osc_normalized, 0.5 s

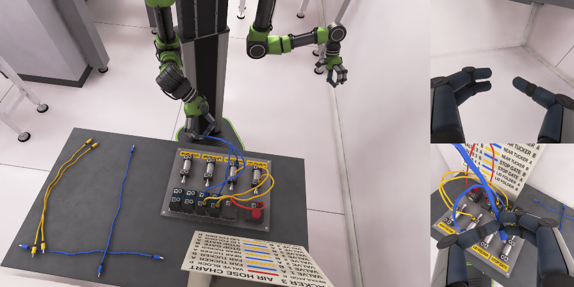R 457 -223 321, 76 -10 -64, 4 -98 21, 3, tips 0 -13 129, 12 5 132, -12 10 130. L 383 482 244, 87 -17 -47, -43 21 -88, 31, tips 0 24 129, 12 -24 130, -12 -24 130. Base. Camera 897 -380 1073, -46 22 -86, 39 92 2

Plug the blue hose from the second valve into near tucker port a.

[-0.003, -0.002, 0.001, 0.000, 0.000, 0.000, 1.00, 0.000, 0.023, -0.016, 0.000, -0.012, -0.013, 0.000, -0.015, -0.013, -0.003, -0.002, 0.002, 0.000, 0.000, 0.000, 0.51, 0.000, 0.000, 0.000, 0.000, 0.000, 0.000, 0.000, 0.000, 0.000, -0.160, 0.505, 0.000]
